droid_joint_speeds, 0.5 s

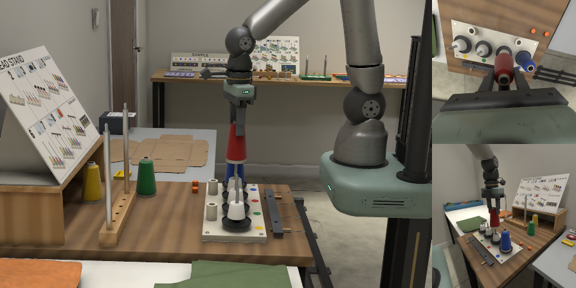R joints -6 5 13 124 -1 50 1, 397 115 1019, 1 1 -100, 30 -95 0, 42. Torso joints 518. Camera 442 1478 1353, 1 -96 -27, -100 -1 2

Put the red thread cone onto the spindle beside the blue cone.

[-0.02, 0.18, -0.01, 0.12, -0.07, -0.30, 0.06, 0.67, 0.000]
